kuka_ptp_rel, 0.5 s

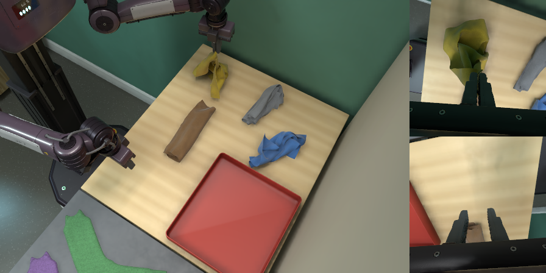R joints -5 7 -9 101 -72 -76 -4, 384 -100 942, 13 16 -98, -99 7 -12, 30. L joints 4 -6 40 103 -40 -101 -81, 403 399 995, 5 3 -100, 98 18 5, 2. Torso joints 947. Base. Camera 817 -382 1957, -24 42 -88, 85 53 2

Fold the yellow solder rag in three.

R: PTP_REL {A1 -3.94, A2 1.30, A3 4.60, A4 3.00, A5 1.51, A6 10.67, A7 -1.39}
R: GRIP(32.7)
L: PTP_REL {A1 -2.83, A2 -3.84, A3 -0.70, A4 8.66, A5 7.67, A6 4.20, A7 -8.73}
L: GRIP(0.0)
